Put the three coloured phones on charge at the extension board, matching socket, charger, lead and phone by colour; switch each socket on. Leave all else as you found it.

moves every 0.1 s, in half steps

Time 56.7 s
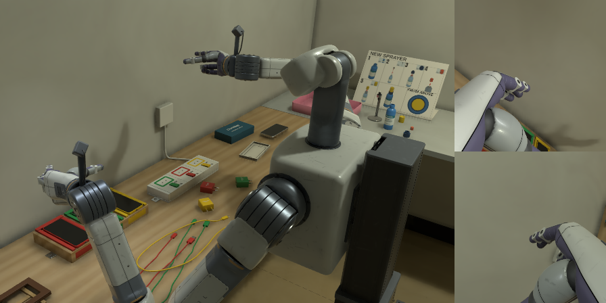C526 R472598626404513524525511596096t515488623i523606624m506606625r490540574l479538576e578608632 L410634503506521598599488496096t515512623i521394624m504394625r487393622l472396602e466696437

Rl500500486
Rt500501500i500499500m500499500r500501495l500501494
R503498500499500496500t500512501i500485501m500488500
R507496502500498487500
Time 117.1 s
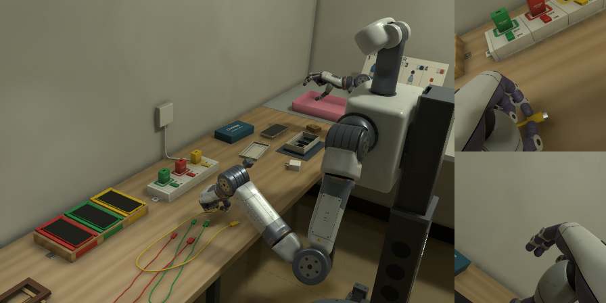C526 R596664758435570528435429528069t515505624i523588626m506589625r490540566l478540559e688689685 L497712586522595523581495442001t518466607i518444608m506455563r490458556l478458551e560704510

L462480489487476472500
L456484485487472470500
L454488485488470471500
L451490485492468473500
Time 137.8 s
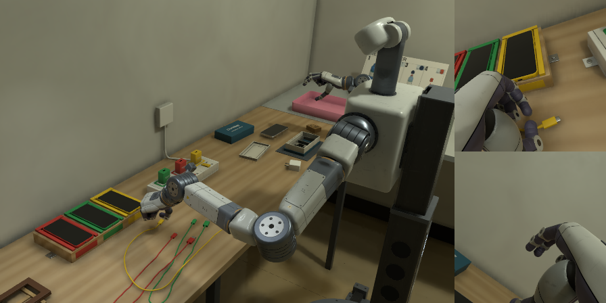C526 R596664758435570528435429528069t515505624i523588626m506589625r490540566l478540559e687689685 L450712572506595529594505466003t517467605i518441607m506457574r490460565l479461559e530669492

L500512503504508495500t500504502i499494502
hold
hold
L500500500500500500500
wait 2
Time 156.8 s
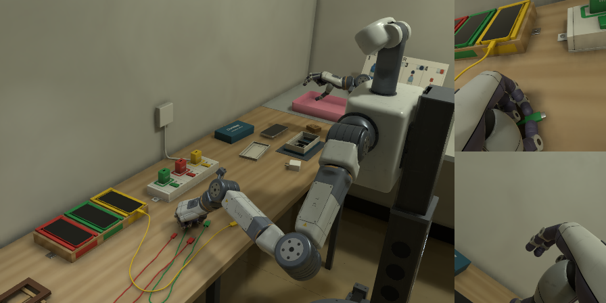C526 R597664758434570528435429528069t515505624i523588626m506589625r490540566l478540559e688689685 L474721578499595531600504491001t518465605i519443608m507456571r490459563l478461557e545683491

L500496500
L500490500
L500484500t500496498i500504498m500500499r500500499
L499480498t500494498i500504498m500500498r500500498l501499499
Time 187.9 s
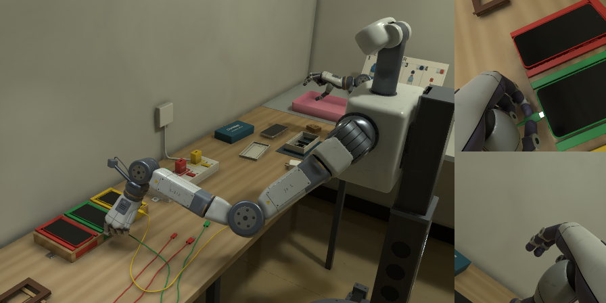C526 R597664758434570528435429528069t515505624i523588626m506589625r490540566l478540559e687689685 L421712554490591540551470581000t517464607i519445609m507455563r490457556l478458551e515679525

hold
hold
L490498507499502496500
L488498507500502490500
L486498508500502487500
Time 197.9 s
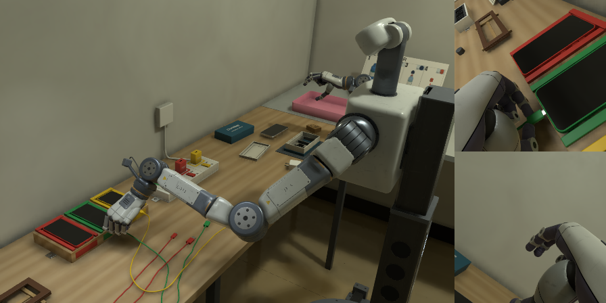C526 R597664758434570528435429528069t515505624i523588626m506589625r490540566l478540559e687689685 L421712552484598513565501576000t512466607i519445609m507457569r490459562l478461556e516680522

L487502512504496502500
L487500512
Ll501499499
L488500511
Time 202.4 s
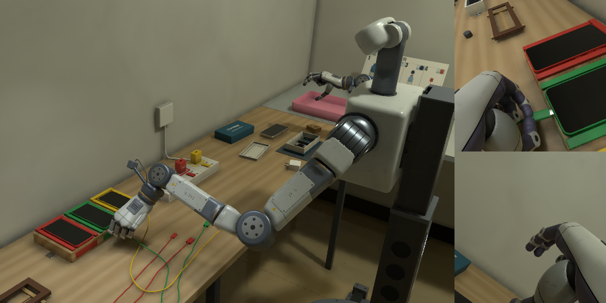C526 R596664758434570528435429528069t515505624i523588626m506589625r490540566l478540559e687689685 L423713551469593521555500584000t517461605i519448607m506457570r490460563l479461557e521683518

Lt504479485i505521484m500500497r500500497
Lt505476481i506524480m500500497r500500497l500500498
Lt506473478i507525477m500500497r500500497l500500498
L496498508t506472477i507526476m500500497l500500498
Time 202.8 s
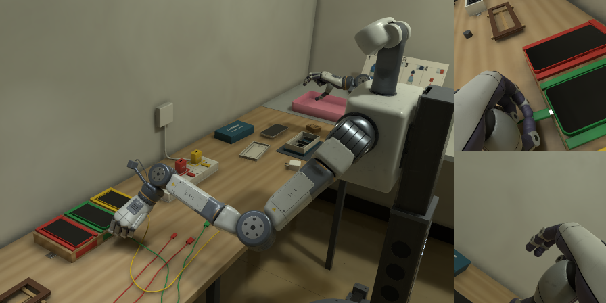C526 R596664758434570528435429528069t515505624i523588626m506589625r490540566l478540559e687689685 L423713551469593521555500584000t517460605i519448607m506457566r491460559l479460554e521684518

L496498511m500500497r499499498l500499498
L492496513i507527475r499499498
L491496514m500499498l500499499
L489496516
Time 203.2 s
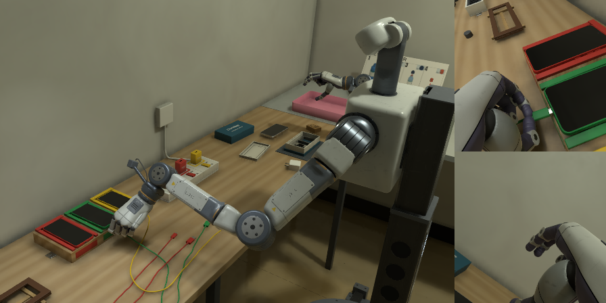C526 R597664758434570528435429527069t515505624i523588626m506589625r490540566l478540559e687689685 L423712552469593521555500584000t517459605i519447607m506456563r490459557l479459552e521684519

Lt506473476m500499499r500499499l500499499
hold
hold
L493500510r500498499
L495500506
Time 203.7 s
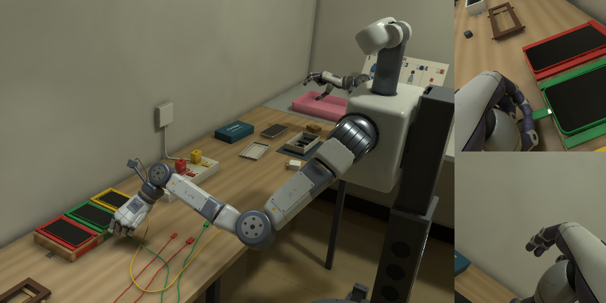C526 R597664758434570528435429527069t515505624i523588626m506589625r490540566l478540559e687689685 L423712552468593521555500584000t516458605i519447607m506455563r490458556l478458551e521684519

L496500505
L498500504500500500500
L500500503
L500500500
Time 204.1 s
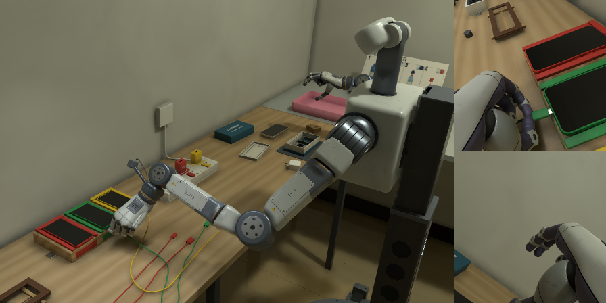C526 R597664758435570528435429528069t515505624i523588626m506589625r490540566l478540559e688689685 L423712552468593521554500584000t516458605i519447607m506455563r490457556l478458551e521684518

hold
hold
hold
L501498502498496497500
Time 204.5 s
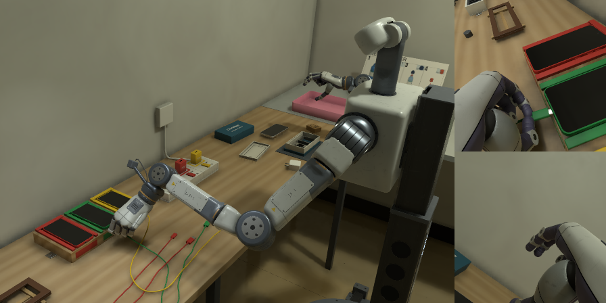C526 R596664758435570528435429528069t515505624i523588626m506589625r490540566l478540559e688689685 L423713551469593521554500584000t516458605i519447607m506455563r490457556l478458551e521684518

L502498503495490494500
L501498504493484490500t507475478i507527476
L501498504492480489500t506477481i506525479
L501498504494480489500
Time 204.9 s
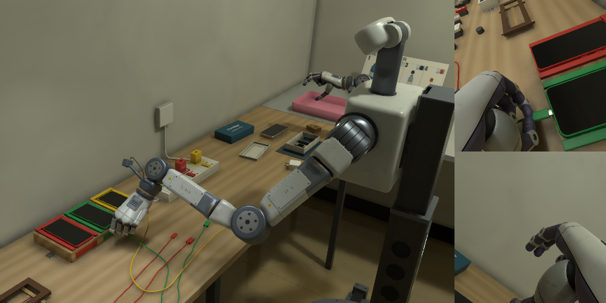C526 R596664758435570528435429528069t515505624i523588626m506589625r490540566l478540559e687689685 L424712552473595513545500589000t516459605i519447607m506455563r490457556l478458551e518683524

L501498504494482492500t506477482i506525480
L498500507496490495500t505480485i505523483m500500501r500500501
L495498506t505482487i505521485r500501501l500500501
L495498506t504484489i504518487m500500502r500501502
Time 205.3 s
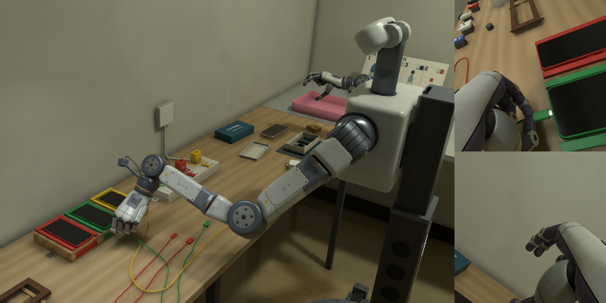C526 R596664758434570528435429528069t515505624i523588626m506589625r490540566l478540559e687689685 L424712552475596509539501592000t516459606i519448608m506455564r490457557l478458551e516682528

Lt504486491i504516489m500500502r500501502l501501502
Lt503489493i503513492m500500503r500501502l501501502
L495500506t503492495i502511494m500501503r500501502l501501502
Lt503495497i502508496m500501503r500501502l500501502
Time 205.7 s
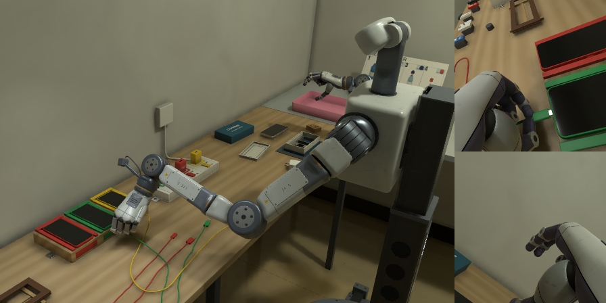C526 R596664758434570528435429528069t515505624i523588626m506589625r490540566l478540559e687689685 L424712552475596509539501592000t516460606i520448608m506456567r490459559l479460554e516682528

Lt502497498i501506497m500500503r500501503l500501502
L494500509498500497500t502496498l500500502
L490498513494500489500t502495498i499507496m500500502
L490496513493500488500t503494497i501508495
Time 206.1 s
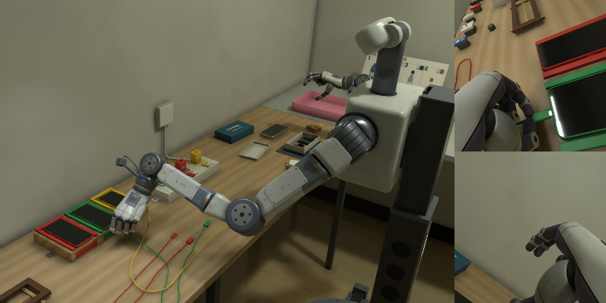C526 R597664758434570528435429528069t515505624i523588626m506589625r490540566l478540559e687689685 L424712552479598507538502593000t516461606i520447609m506456570r490459562l478460556e515681530

L486496515494500489500
L488498517496502495500t503493496i501509494
hold
Lt504492496i502511494
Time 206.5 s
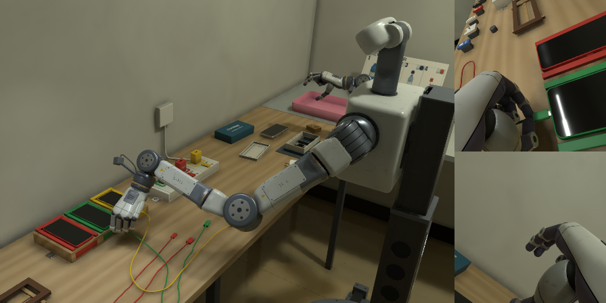C526 R597664758434570528435429527069t515505624i523588626m506589625r490540566l478540559e687689685 L424711552482598504538503593000t515460606i519447609m506456570r490459562l478460556e513679533

hold
Lt504491495i503512493m500500499
hold
Lt504490494i503513492r500499499l501500499
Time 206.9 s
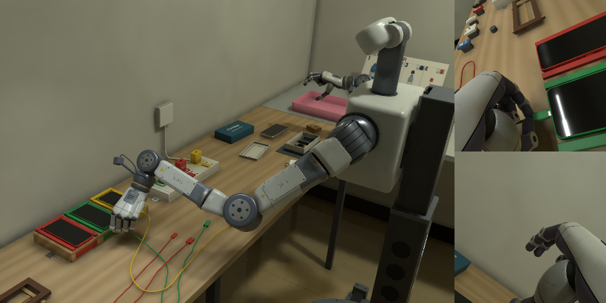C526 R597664758434570528436429527069t515505624i523588626m506589625r490540566l478540559e687689685 L424711552482598504538503593000t515460606i519447609m506456569r490459562l478460556e513679533

L488504514504502505500
L486506515506500508500t504489493i503514491m500500499
L484506519506500508500
L483506520t504487493i503515490
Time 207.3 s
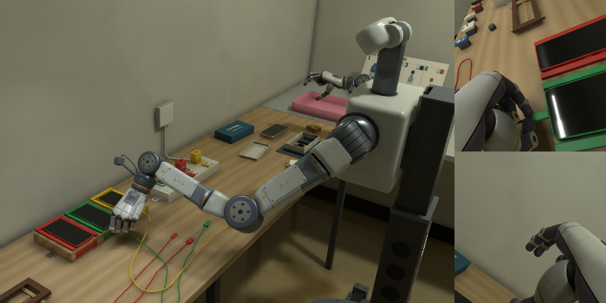C526 R597664758434570528435429527069t515505624i523588626m506589625r490540566l478540559e687689685 L423712553479597507537502593000t514460606i519447609m507456569r490459561l479460555e513680532

hold
L486502518t505487492i504516489
L486502518
Lt505486491i504518488m500500499r499500499l500500499
hold
L489502516t505487491i503516489
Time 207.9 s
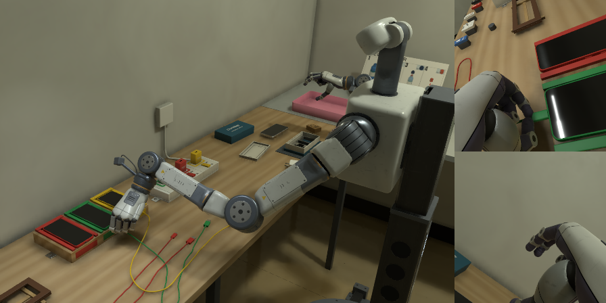C526 R597664758434570528436429527069t515505624i523588626m506589625r490540566l478540559e687689685 L423712553478597507536502593000t514459606i519447609m507456568r490459560l479460555e513680532

L493502508500502500500t504496496i501506494m500500502r500500502l500500502
L495500504500500500500t503506501i499495498m500500505r501502503l500501504
L498500501t503510501i499491500m500500505r501502504l500501504
Lt504511502i499490500m500501503r500501503
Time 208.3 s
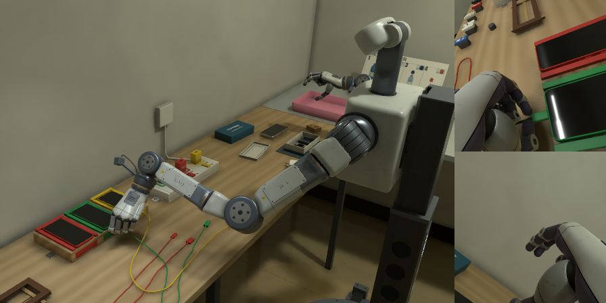C526 R597664758435570528435429528069t515505624i523588626m506589625r490540566l478540559e688689685 L423712553478597507536501593001t514464605i518440608m507457573r491461564l478461558e514680532

L498500501t505510502m500500502l501500502
Lt506508502i500498500
Lt503504501i500501500r500499501
L500496500t499499500
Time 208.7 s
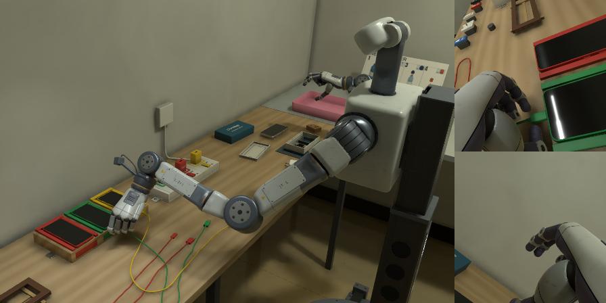C526 R596665758435570528435429528069t515505624i523588626m506589625r490540566l478540559e688689685 L423712553478597507537501593011t519473607i518436608m507457574r490460566l479461560e514680532

L503486498t498497500i500501500
L505472496
L508458497e492486486
L506452498
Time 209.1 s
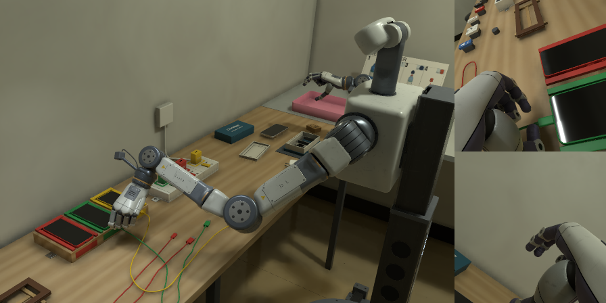C526 R596665758435570528435429528069t515505624i523588626m506589625r490540566l478540559e687689685 L424706552478597507536502593008t518470607i518437608m507457574r490460566l479461560e513679530

L506458498
L504472499
L502486499
hold
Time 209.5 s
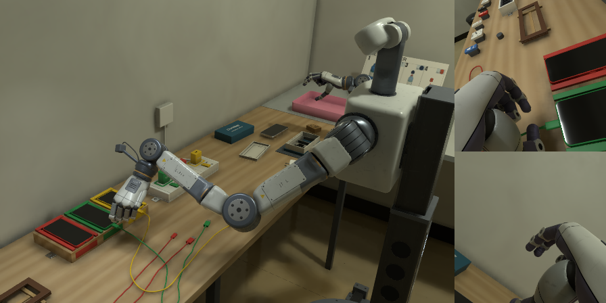C526 R596664758435570528435429528069t515505624i523588626m506589625r490540566l478540559e688689685 L424701552478597507537502593008t517470607i518437608m507457574r490460566l479461560e512677529

hold
hold
L504488499500506500500
L510476500500514500500
L518474497501524502500
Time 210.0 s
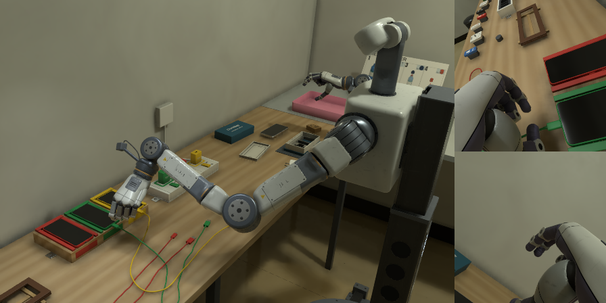C526 R596664758435570528435429528069t515505624i523588626m506589625r490540566l478540559e688689685 L425698552478597508540502592008t517470607i518437608m507457574r490460566l479461560e512677528

L525482496501532502500
L529490496503538500500
L530494497503540500500
L530500497503540500500
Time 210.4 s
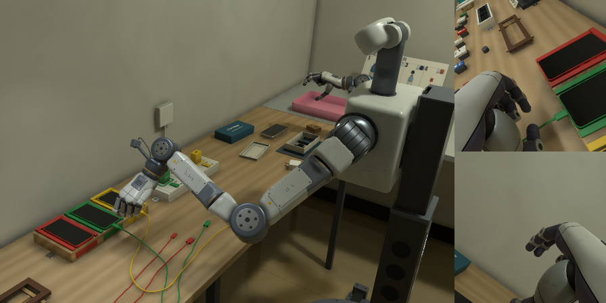C526 R596664758434570528435429528069t515505624i523588626m506589625r490540566l478540559e687689685 L430696552480597514561501579008t517470607i518437608m507457574r490460566l479461560e518678517

L532502496501540502500e537494432
L533504497501542502500
L533506497504542502500
L533508497503540500500
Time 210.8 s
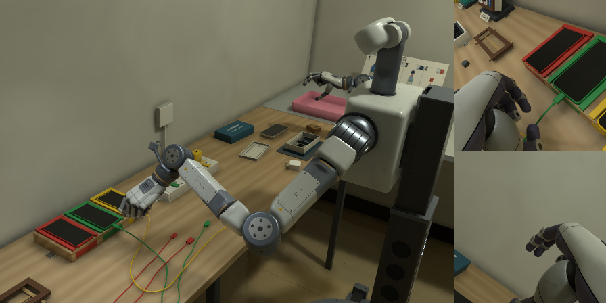C526 R596664758434570528435429528069t515505624i523588626m506589625r490540566l478540559e687689685 L437697551484597520581501559008t517470607i518437608m507457574r490460566l479461560e525677504

L533510497503540500500
L533510497503540500500
L533512497504540502500
L534514499501540502500
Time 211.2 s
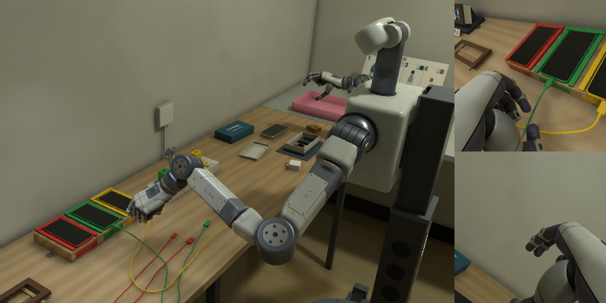C526 R596664758434570528435429528069t515505624i523588626m506589625r490540566l478540559e687689685 L444699551490596525594501535008t517470607i518437608m507457574r490460566l479461560e533674493

L533516500501540502500
L533518500503540500500
L533520500503540500500
L533520500503540500500
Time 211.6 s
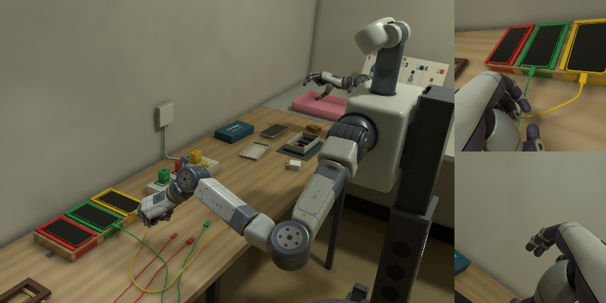C526 R596664758434570528435429528069t515505624i523588626m506589625r490540566l478540559e687689685 L451702551496596528600501508008t517470607i518437608m507457574r490460566l479461560e540671486

L532520503504540502500e528484474
L531524504504540502500
L529526506501540502500
L526530505501538502500
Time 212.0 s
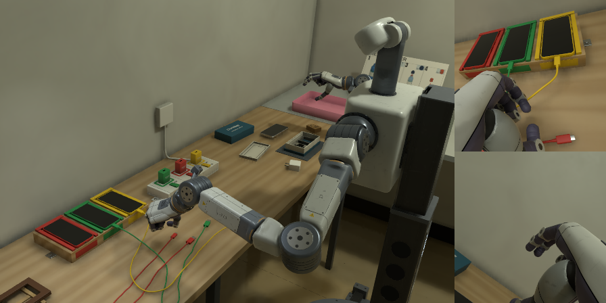C526 R596664758434570528435429528069t515505624i523588626m506589625r490540566l478540559e687689685 L457707552503595530598503481008t517470607i518437608m507457574r490460566l479461560e545669481

L525532506501536502500
L519530508503528500500
L513526510503518500500
L506516508
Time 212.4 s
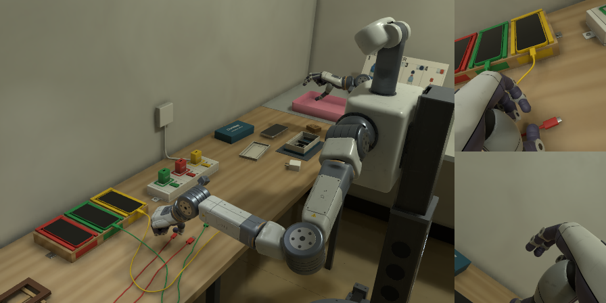C526 R596664758435570528435429528069t515505624i523588626m506589625r490540566l478540559e687689685 L461712554508595530593504462008t517470607i518437608m507457574r490460566l479461560e546669481

L502508503500502500500
hold
hold
L504514509
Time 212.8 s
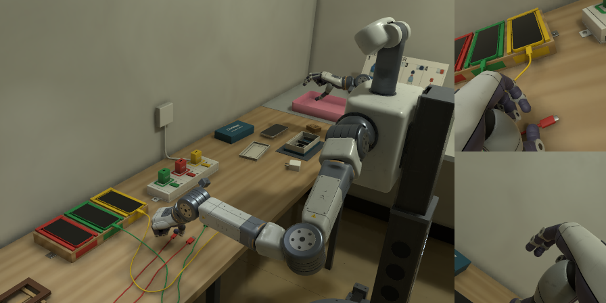C526 R596664758435570528435429528069t515505624i523588626m506589625r490540566l478540559e687689685 L462713554509595530592504461008t517470607i518437608m507457574r490460566l479461560e546669481

L508526517
L509534518499502498500
L504532512
L503530508
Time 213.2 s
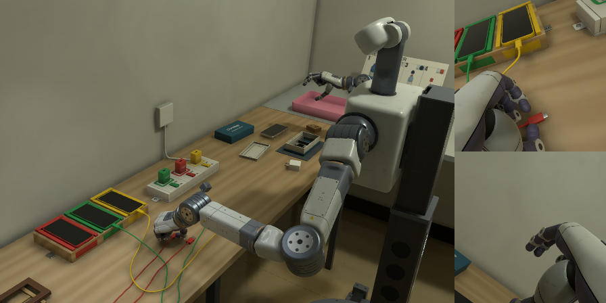C526 R596664758435570528435429528069t515505624i523588626m506589625r490540566l478540559e688689685 L463720557510595529592503461008t517470607i518437608m507457574r490460566l479461560e546672483

L502528503
L501516502
hold
L498512501
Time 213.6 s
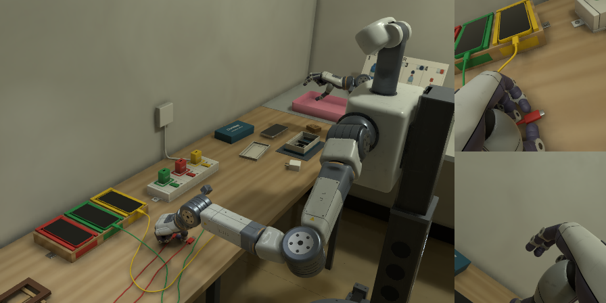C526 R597664758434570528435429528069t515505624i523588626m506589625r490540566l478540559e687689685 L463721557509595529592503461007t518469605i518437608m507457574r490460566l479461560e546673483

Lt500500501
hold
Lt499496501i500505500
Lt499496501
Li500505500
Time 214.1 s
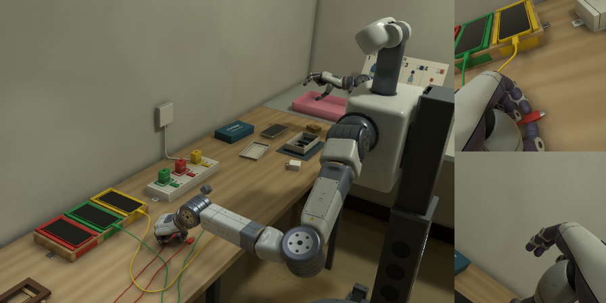C526 R597664758434570528435429528069t515505624i523588626m506589625r490540566l478540559e687689685 L463721557509595529592503461004t518467605i518440608m507457574r490460566l479461560e546673483

Li501505500
Lt499498501
Lt499500500i500502499
Lt500498499i500502498m500500499r500500498l500500498
Lt500497499i501504498m500500498
Lm500500497r500500497l500500498
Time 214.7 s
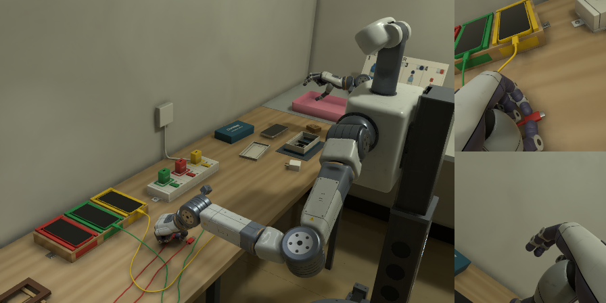C526 R597664758434570528435429528069t515505624i523588626m506589625r490540566l478540559e687689685 L463721557509595529592503461001t518465605i519443607m507457573r490460564l479461559e546673483

Lt500497500r500499498l500500498
hold
Lt499496499i500506498m500500498r500499498l500499498
Lt500495498i501506497m500500497
hold
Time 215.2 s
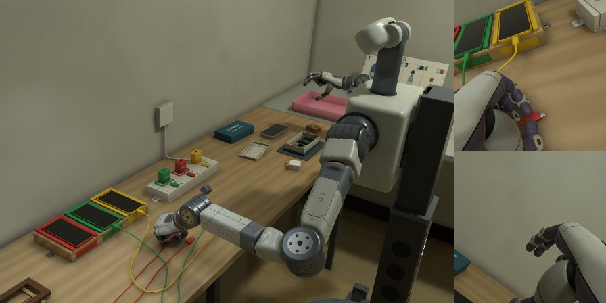C526 R597664758434570528435429528069t515505624i523588626m506589625r490540566l478540559e687689685 L463721557509595529592503461000t518465605i519443608m507456569r490459561l479460556e546673483

L500506500t500494498i501507497r500500499l500500499
L500502500
L500498500t500492497i501508496m500499499r499500498l500500498
L502492499
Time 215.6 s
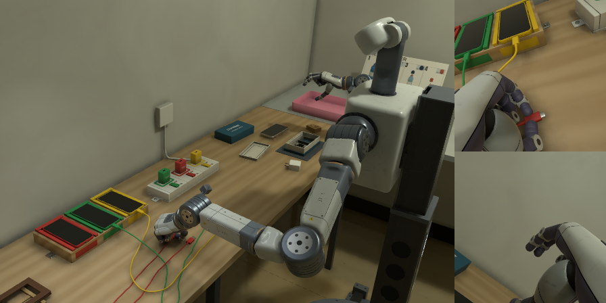C526 R596664758435570528435429528069t515505624i523588626m506589625r490540566l478540559e687689685 L463721557509595529592503461001t518465606i519444608m507456567r490459560l478460554e546673483

L502484499t501490496i502510495m500499498r500499498
L500480500t501492496i502508496m500500497r500499498l501499498
L500478500t501493496i501506497m500500497r500499498
L500480500r500499498l500499498
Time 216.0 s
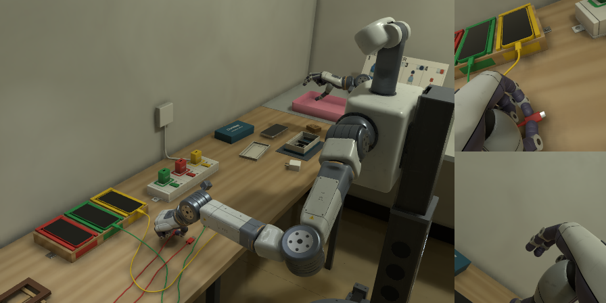C526 R596664758435570528435429528069t515505624i523588626m506589625r490540566l478540559e688689685 L463717557509595529592503461000t518465606i519445607m507456564r490458557l479459552e546672483

L500484500m500499498
Li501505498
hold
hold
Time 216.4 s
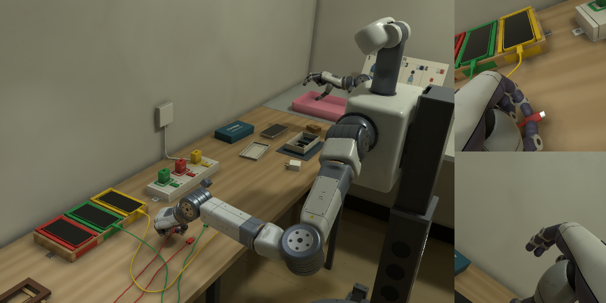C526 R596664758435570528435429528069t515505624i523588626m506589625r490540566l478540559e688689685 L463716557509595529592503461001t518465606i519444608m507455563r490457556l478458551e546671482

L495488496500496500500
L488476491500490497500
L478470484501480494500
L469472479502472493500
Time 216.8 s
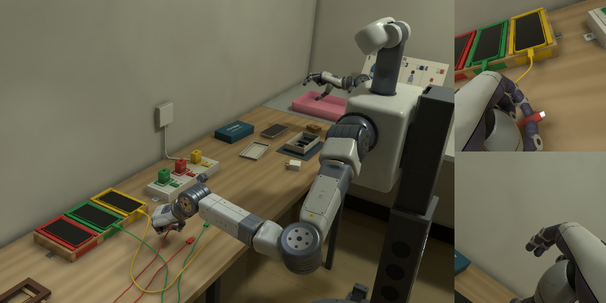C526 R596664758435570528435429528069t515505624i523588626m506589625r490540566l478540559e688689685 L460711555509595531595501469001t518465606i519444608m507455563r490457556l478458551e545670482

L461476472503466490500
L455482467503462490500
L452488466502462489500
L452490466502462489500
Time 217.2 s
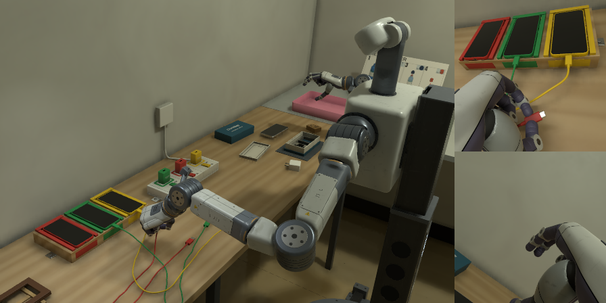C526 R596664758435570528435429528069t515505624i523588626m506589625r490540566l478540559e687689685 L451708549508594534600494494001t518465606i519444608m507455563r490457556l478458551e541669484

L450492467502462489500
L450494467503462490500
L450496467503462490500
L450498467503462490500
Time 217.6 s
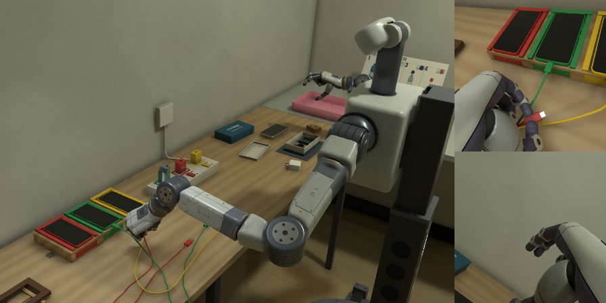C526 R596664758435570528435429528069t515505624i523588626m506589625r490540566l478540559e688689685 L441706543505592538597487519001t518465606i519444608m507455563r490457556l478458551e536669487

L447500467502462489500
L446502468502462489500
L446502468502462489500
L446504471503462490500
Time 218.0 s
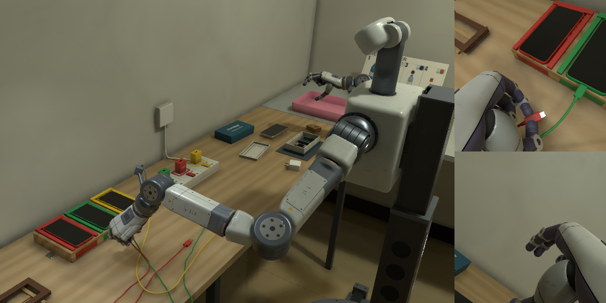C526 R596664758435570528435429528069t515505624i523588626m506589625r490540566l478540559e688689685 L431707537502591541588479543001t518465606i519444608m507455563r490457556l478458551e529670494

L446504471503460490500
L445506474500460490500t501492495
L444508475500462490500
L444510479502462489500
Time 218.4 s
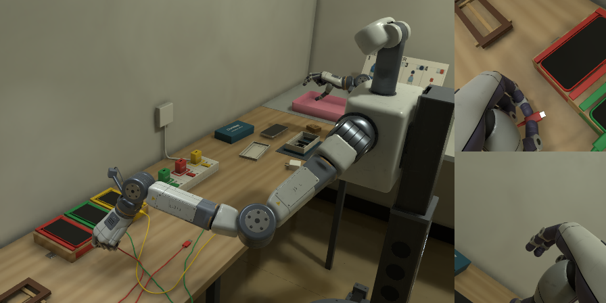C526 R596664758435570528435429528069t515505624i523588626m506589625r490540566l478540559e688689685 L419708532498591542572472564001t518465606i519444608m507455563r490457556l478458551e520670504

L447514483503464490500i501505498
L450514490501466492500t501491495i501506498
L459516499501476494500t501490494i501507497
L468512504499484496500t501488493i501509496
